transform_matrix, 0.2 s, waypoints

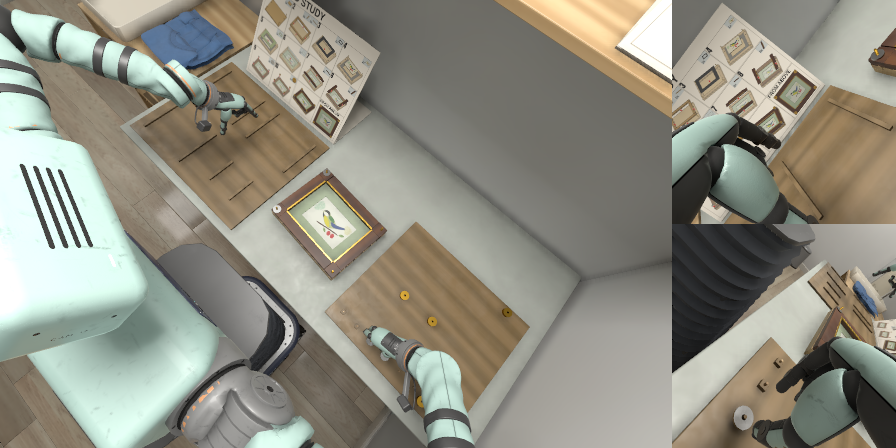R 296 -345 73, 0 0 -100, 2 100 0, 19, tips 13 17 104, 13 61 105, 6 36 62. L 449 287 160, 0 0 -100, -98 18 0, 60, tips 13 10 103, 13 -89 104, 5 -36 62. Base. Camera 183 -228 871, 31 18 -93, 68 -73 8
right matrix: -1.000 0.020 -0.002 0.296 0.020 1.000 0.003 -0.345 0.002 0.003 -1.000 0.073; gripper: 0.019; thumb: 0.013 0.017 0.104; index: 0.013 0.061 0.105; middle: 0.006 0.036 0.062
left matrix: -0.175 -0.984 0.001 0.449 -0.984 0.175 -0.001 0.287 0.000 -0.001 -1.000 0.160; gripper: 0.060; thumb: 0.013 0.010 0.103; index: 0.013 -0.089 0.104; middle: 0.005 -0.036 0.062
base: 0.000 0.000 0.000

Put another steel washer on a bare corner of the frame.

right matrix: -1.000 0.021 -0.002 0.297 0.021 1.000 0.006 -0.345 0.002 0.006 -1.000 0.072; thumb: 0.012 0.016 0.104; middle: 0.006 0.036 0.063
left matrix: -0.172 -0.985 -0.004 0.449 -0.985 0.172 -0.002 0.287 0.002 0.004 -1.000 0.160; gripper: 0.061; thumb: 0.014 0.010 0.104; index: 0.013 -0.089 0.103; middle: 0.005 -0.036 0.063
base: 0.001 0.000 0.000
